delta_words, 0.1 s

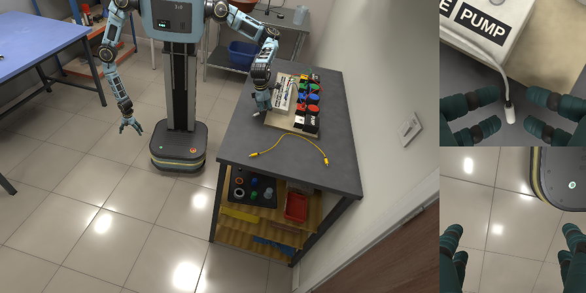R -490 1163 1215, 0 100 0, 100 0 -4, 112, tips 19 -66 131, 19 66 131, -19 66 131, -19 -66 131. L 284 716 967, 30 95 6, 18 0 -98, 23, tips 19 20 109, 19 -20 109, -19 -20 109, -19 20 109. Base. Camera 1612, 7 72 69, 100 -9 0

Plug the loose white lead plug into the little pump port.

R right 0t500500500i500500500m500500500r500500500 L left 3 down 10 away 6 tipaway 1 ccw 7 tipright 6 close 1t500500500i500499500m500500500r500500500 B500500500
